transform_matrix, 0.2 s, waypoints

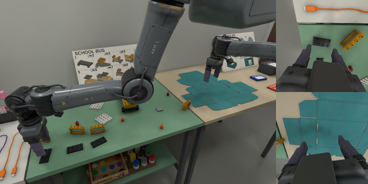R 170 -290 897, 0 0 -100, 0 -100 0, 94. L 278 634 839, 0 -1 -100, 91 -42 1, 62. Base. Camera -282 600 1332, 69 -51 -51, -60 -80 0
right matrix: 1.000 0.000 0.000 0.170 0.000 -1.000 0.002 -0.290 0.000 -0.002 -1.000 0.897; gripper: 0.094
left matrix: 0.415 0.910 0.001 0.278 0.910 -0.415 -0.010 0.634 -0.009 0.005 -1.000 0.839; gripper: 0.062
base: 0.000 0.000 0.000

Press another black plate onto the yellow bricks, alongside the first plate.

right matrix: 1.000 0.000 0.000 0.170 0.000 -1.000 0.001 -0.290 0.000 -0.001 -1.000 0.897
left matrix: 0.418 0.908 0.000 0.277 0.908 -0.418 -0.005 0.642 -0.005 0.003 -1.000 0.837
